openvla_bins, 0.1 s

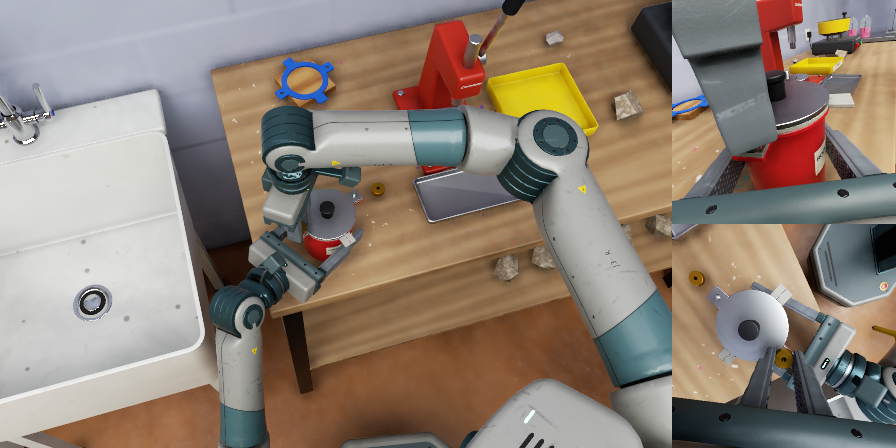R -62 5 1033, 0 44 90, -33 84 -42, 24. L -1 -5 1131, 61 -56 56, 78 57 -27, 89. Base. Camera 1055, 1 -44 -90

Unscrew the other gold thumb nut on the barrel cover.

128 128 128 128 127 128 74 128 128 128 128 128 128 157 128 128 128
